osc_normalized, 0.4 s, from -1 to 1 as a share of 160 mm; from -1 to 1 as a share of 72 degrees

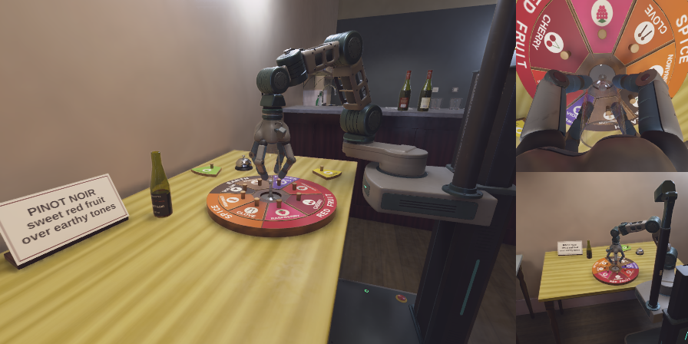R 462 237 105, 0 -1 -100, 96 -26 0, 52, tips 0 -34 157, 36 0 157, 0 36 157, -35 0 157. Base. Camera 273 949 342, 30 -90 -31, -95 -31 0

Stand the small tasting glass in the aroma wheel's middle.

[0.000, 0.000, 0.029, 0.000, 0.000, 0.000, 0.27, 0.000, -0.087, 0.021, 0.114, 0.000, 0.031, 0.000, 0.117, 0.032, -0.113, 0.000, 0.031, 0.000, 0.000, 0.000]
